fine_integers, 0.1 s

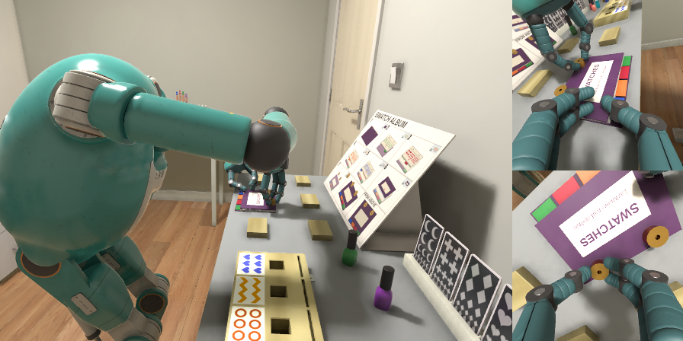R 458 -14 31, 0 -1 -100, 65 76 -1, 14, tips 0 -16 145, 12 15 146, -12 16 146. L 399 99 28, 27 -86 -43, -93 -11 -36, 7, tips 0 13 145, 12 -12 146, -12 -12 146. Base. Camera 294 -836 388, 13 94 -31, 99 -13 3
45832,-1427,3117,-10966,-29424,156,1444,0,-1586,14490,1152,1544,14583,-1151,1594,14645,39877,9883,2767,15549,-17417,13455,746,0,1267,14466,1152,-1179,14615,-1152,-1199,14618,0,0,0

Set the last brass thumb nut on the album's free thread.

45930,-1394,3026,-17447,-26170,214,41,0,-885,14290,1151,1144,14483,-1151,1094,14545,39758,10041,1859,15657,-17487,13233,1458,0,2119,14727,1151,-1204,14671,-1151,-1071,14650,3,-6,-2
